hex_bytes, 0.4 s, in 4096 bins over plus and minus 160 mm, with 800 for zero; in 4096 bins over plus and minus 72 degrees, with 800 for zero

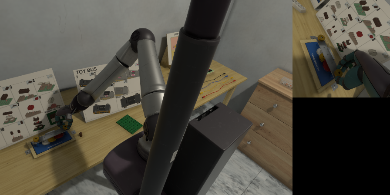R -299 786 704, -1 100 -1, -97 0 24, 17, tips 14 30 124, 24 62 125, 6 60 125, -10 41 60, -21 40 54. Base. Camera 1621, 9 61 79, 99 -14 0

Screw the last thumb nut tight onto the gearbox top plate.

8097FF7FF7FB7FAD2EFAA7FA7D28128098128047FB80D80880180C7ED7F180B7E0800800800
